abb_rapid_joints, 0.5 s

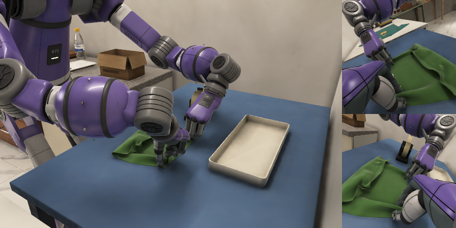R joints 80 21 -51 59 87 -82 -62, 532 -68 15, -20 1 -98, 2 100 0, 2, tips 16 34 125, 16 58 126, 6 43 74, -10 40 66. L joints 74 18 -38 61 76 -88 -61, 529 75 16, -20 -1 -98, -5 100 0, 5, tips 16 -31 124, 16 -58 126, 7 -44 75, -10 -40 66. Torso joints 414. Base. Camera 848 -525 396, -50 76 -42, 84 54 0
T_ROB_R: MoveAbsJ [79.6,20.6,-50.9,59.1,86.6,-81.7,-61.9], vmax, fine, tool0;
T_ROB_R: g_MoveTo 1.7;
T_ROB_R: Set_thumb [15.6,33.8,124.6];
T_ROB_R: Set_index [15.8,57.9,125.7];
T_ROB_R: Set_middle [6.1,43.0,73.9];
T_ROB_R: Set_ring [-9.7,40.5,65.7];
T_ROB_L: MoveAbsJ [73.8,17.9,-37.6,61.5,75.9,-87.6,-60.9], vmax, fine, tool0;
T_ROB_L: g_MoveTo 4.6;
T_ROB_L: Set_thumb [15.7,-31.2,124.4];
T_ROB_L: Set_index [15.8,-57.9,126.2];
T_ROB_L: Set_middle [6.6,-43.8,74.6];
T_ROB_L: Set_ring [-9.9,-40.3,65.8];
Set_torso [413.8];
Set_base [0.0,0.0,0.0];

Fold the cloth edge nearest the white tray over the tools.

T_ROB_R: MoveAbsJ [79.4,20.5,-51.1,58.6,86.4,-81.7,-62.0], vmax, fine, tool0;
T_ROB_R: g_MoveTo 0.0;
T_ROB_R: Set_thumb [14.4,42.9,124.7];
T_ROB_R: Set_index [17.1,47.4,124.6];
T_ROB_R: Set_middle [6.0,43.1,74.0];
T_ROB_R: Set_ring [-9.7,40.4,65.8];
T_ROB_L: MoveAbsJ [73.8,17.6,-37.8,60.8,75.7,-87.5,-61.3], vmax, fine, tool0;
T_ROB_L: g_MoveTo 0.0;
T_ROB_L: Set_thumb [15.4,-39.9,124.5];
T_ROB_L: Set_index [17.0,-47.4,124.6];
T_ROB_L: Set_middle [6.5,-43.8,74.7];
T_ROB_L: Set_ring [-9.8,-40.3,65.9];
